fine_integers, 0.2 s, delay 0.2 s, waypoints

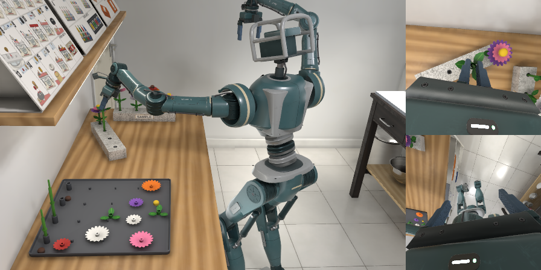R 395 -132 485, 0 0 -100, 0 -100 0, 110. L 579 588 181, 28 34 -90, 77 -64 -1, 15. Base. Camera -1088 1168 899, 73 -51 -45, -56 -83 4
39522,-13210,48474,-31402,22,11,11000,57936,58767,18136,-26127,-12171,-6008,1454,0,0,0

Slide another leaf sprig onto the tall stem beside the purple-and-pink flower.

39524,-13238,48451,-31403,21,10,11000,57941,58740,15328,-26098,-12255,-5935,0,-13,3,2
